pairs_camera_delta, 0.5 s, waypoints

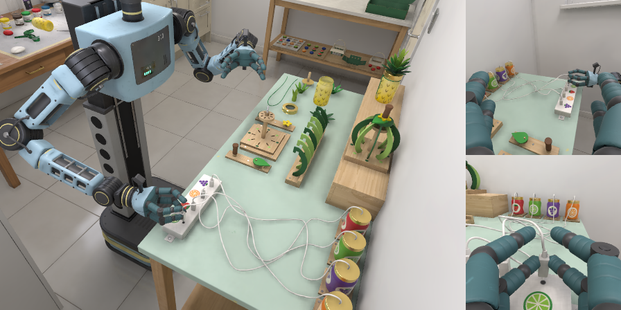R -147 149 892, 96 20 -18, -26 58 -77, 15, tips 19 -16 131, 19 15 131, -19 12 130, -19 -10 130. L 35 -278 1068, -7 71 -70, -100 -5 5, 112, tips 19 66 131, 19 -66 131, -19 -66 131, -19 66 131. Base. Camera 794, 7 -75 -66

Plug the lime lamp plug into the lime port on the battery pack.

R: position x=-1 y=+16 z=+14 rotation rx=-0.1 ry=+0.0 rz=+0.0 grip=+1 index index_x=+0 index_y=+0 index_z=+0 middle middle_x=+0 middle_y=-48 middle_z=-50 ring ring_x=+0 ring_y=+46 ring_z=-49 | L: position x=+0 y=+0 z=+0 rotation rx=+0.0 ry=+0.0 rz=+0.0 | base forward=+0 left=+0 turn_left=+0.0
